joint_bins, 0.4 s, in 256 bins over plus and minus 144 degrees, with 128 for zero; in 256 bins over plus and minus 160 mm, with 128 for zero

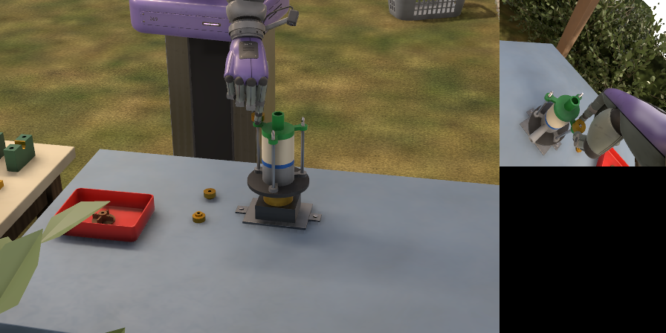R joints -38 90 21 -12 -55 21, 545 359 999, -1 0 -100, 94 35 -1, 3, tips 13 31 121, 15 64 123, 7 34 82, -9 31 75, -17 31 66. Torso joints 702. Base. Camera 1735 777 1561, -83 -30 -47, -33 94 -2

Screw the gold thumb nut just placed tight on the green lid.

122 128 179 111 104 173 0 128 128 128 128 128 128 128 127 124 128 127 125 128 127 125 128 128 128 128
